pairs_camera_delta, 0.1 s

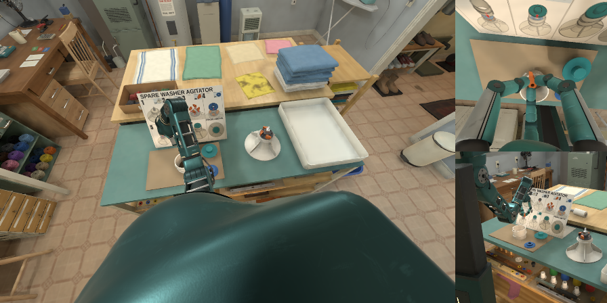R -250 -54 745, -1 49 87, 96 24 -13, 11, tips 0 -12 152, 14 8 152, -12 7 152. Camera 767, 0 -50 -86

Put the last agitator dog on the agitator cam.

position x=+64 y=+0 z=-24 rotation rx=+0.0 ry=+3.7 rz=+5.4 grip=-11 thumb thumb_x=+0 thumb_y=+4 thumb_z=-2 index index_x=-7 index_y=-4 index_z=-4 middle middle_x=+6 middle_y=-3 middle_z=-3
